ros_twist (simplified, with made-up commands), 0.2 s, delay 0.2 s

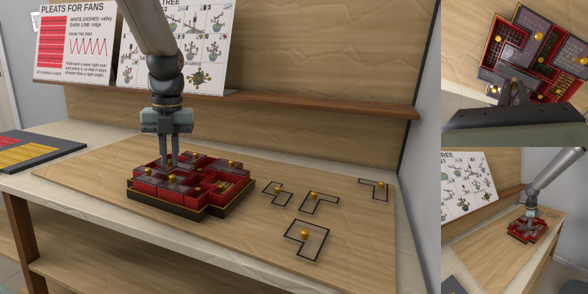R 524 50 90, 0 0 -100, 42 -91 0, 13. Base. Camera -2 -312 346, 86 38 -33, 41 -91 1

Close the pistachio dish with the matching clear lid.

twist: {linear: {x: -0.002, y: -0.005, z: -0.039}, angular: {x: -0.01, y: -0.05, z: -0.04}}
gripper: {position: 0.000}
cmd_vel: {linear: {x: 0.000, y: 0.000}, angular: {z: 0.00}}
